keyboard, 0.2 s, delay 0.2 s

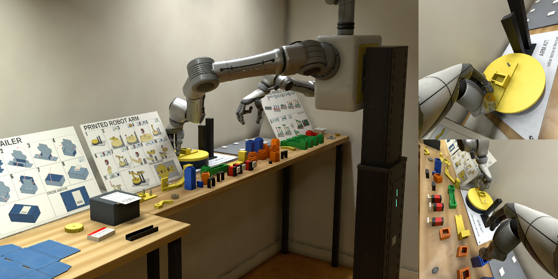R 187 413 2494, 0 100 0, -99 0 -12, 53, tips 13 16 134, 26 85 136, 7 85 136, -11 44 71. L -143 518 2327, 0 100 0, 35 0 -94, 23, tips 15 -31 134, 26 -69 135, 6 -70 135, -11 -47 60. Base. Camera 604, 0 20 98, 100 0 0

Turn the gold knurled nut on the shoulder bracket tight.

L> a1 w1 q24 z3 middle 0 -1 0
